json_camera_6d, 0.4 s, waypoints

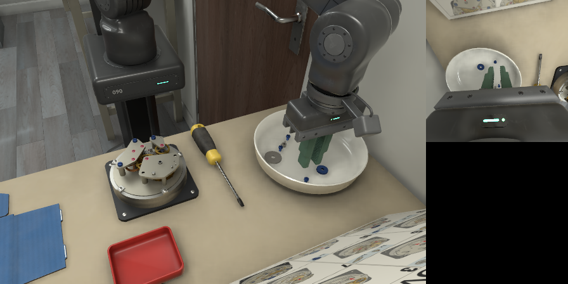R 168 27 571, -1 73 69, -94 23 -26, 14. Camera 485, 1 -73 -69
{"arm": {"position": [0.168, 0.027, 0.571], "rotation": [0.341, 0.650, -0.679, -0.940, 0.227, -0.256], "gripper": 0.014}}

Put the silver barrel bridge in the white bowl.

{"arm": {"position": [0.080, 0.014, 0.547], "rotation": [-0.340, 0.645, -0.684, -0.940, -0.240, 0.240], "gripper": 0.014}}
